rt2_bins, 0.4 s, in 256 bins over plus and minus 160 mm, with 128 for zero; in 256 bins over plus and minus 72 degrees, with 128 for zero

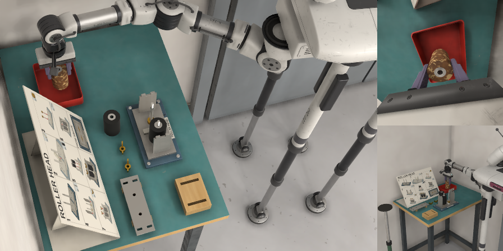R 916 -73 86, -1 0 -100, 99 15 -1, 52. Camera 848 1025 1701, -17 -46 -87, -98 17 9

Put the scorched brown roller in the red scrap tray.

0 128 128 113 128 128 128 158
